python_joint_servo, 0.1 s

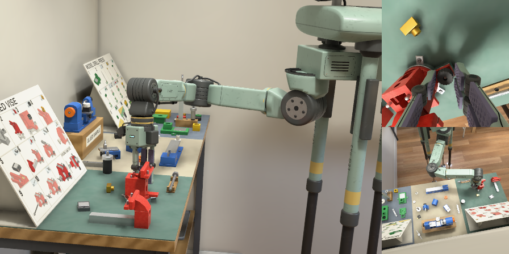R joints 44 88 -81 104 -86 93 103, 720 98 844, 0 14 -99, -69 -72 -10, 29. Torso joints 617. Base. Camera 836 1540 1355, -17 -96 -24, -99 16 4
arm.servo_j([0.765, 1.536, -1.411, 1.807, -1.494, 1.615, 1.803])
arm.gripper.move(0.029)
torso.move(0.617)
base.move(0.000, 0.000, 0.000)

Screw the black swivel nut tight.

arm.servo_j([0.763, 1.521, -1.404, 1.809, -1.510, 1.624, 1.341])
torso.move(0.620)
